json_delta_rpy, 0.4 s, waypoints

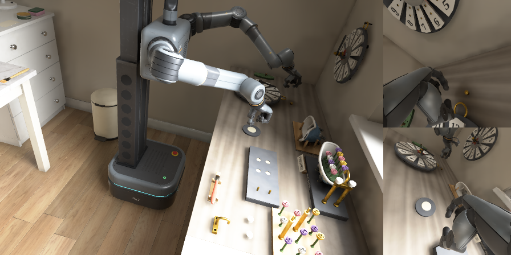R 544 -225 878, 0 -1 -100, 71 70 0, 11, tips 17 27 108, 26 65 109, 6 44 74, -13 40 67. L 735 268 861, 1 4 -100, -80 -60 -3, 10, tips 17 -28 107, 26 -65 108, 6 -44 75, -13 -40 67. Base. Camera 391 -1237 1530, -10 79 -60, 96 23 15

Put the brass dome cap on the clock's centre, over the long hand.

{"right": {"position": {"x": -0.4, "y": 0.3, "z": -0.2}, "grip": 0.12, "thumb": {"thumb_x": -0.2, "thumb_y": -0.6, "thumb_z": -0.1}, "index": {"index_x": 0.2, "index_y": -0.1, "index_z": 0.0}, "middle": {"middle_x": 0.0, "middle_y": 0.0, "middle_z": 0.1}, "ring": {"ring_x": 0.0, "ring_y": -0.2, "ring_z": -0.4}}, "left": {"position": {"x": 25.2, "y": -0.7, "z": -31.7}, "rotation": {"roll": -2.6, "pitch": 0.6, "yaw": 21.8}, "thumb": {"thumb_x": 0.0, "thumb_y": 1.0, "thumb_z": 0.5}, "index": {"index_x": 0.0, "index_y": -1.0, "index_z": 0.5}, "middle": {"middle_x": 0.0, "middle_y": 0.4, "middle_z": -0.5}, "ring": {"ring_x": -0.2, "ring_y": 0.1, "ring_z": -0.5}}}
